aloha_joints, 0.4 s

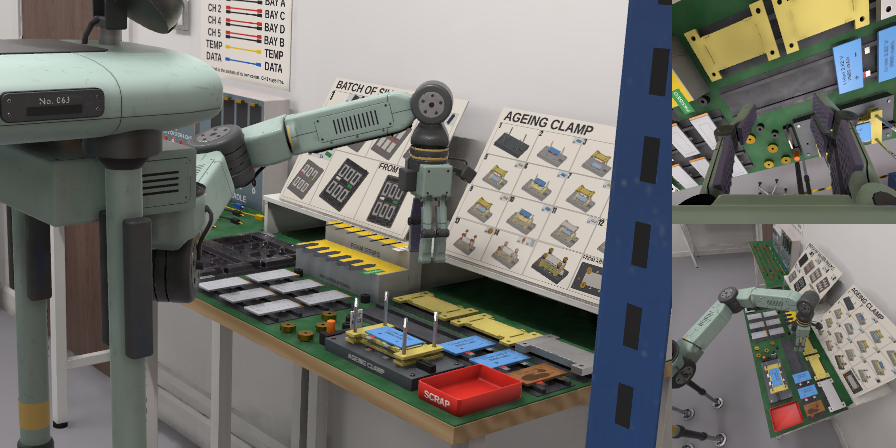R joints -47 102 73 90 77 107 -26, 747 7 947, -1 0 -100, -35 -94 1, 62. Torso joints 582. Base. Camera -547 -1298 1424, 63 74 -23, 77 -64 4
[-0.824, 1.777, 1.278, 1.574, 1.343, 1.860, -0.455, 0.52, 0.582, 0.000, 0.000, 0.000]

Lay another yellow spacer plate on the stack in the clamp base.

[-0.771, 1.768, 1.423, 1.334, 1.406, 1.757, 0.632, 0.52, 0.581, 0.000, 0.000, 0.000]
